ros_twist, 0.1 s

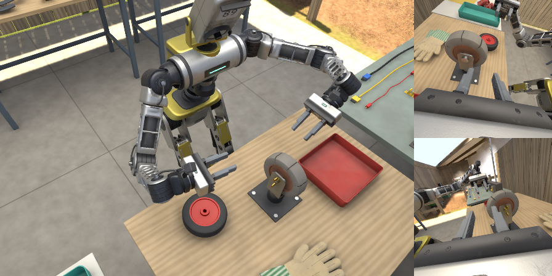R 445 -216 233, 16 99 -3, 99 -16 -1, 38. L 484 62 220, 1 -82 -57, -100 -1 1, 42. Base. Camera 777 -563 918, -50 40 -77, 59 81 3

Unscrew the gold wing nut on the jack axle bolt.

right_twist: {linear: {x: 0.170, y: 0.076, z: -0.142}, angular: {x: -0.01, y: -0.06, z: 0.31}}
right_gripper: {position: 0.038}
left_twist: {linear: {x: 0.109, y: -0.060, z: -0.083}, angular: {x: 0.00, y: 0.00, z: 0.00}}
left_gripper: {position: 0.042}
cmd_vel: {linear: {x: 0.000, y: 0.000}, angular: {z: 0.00}}
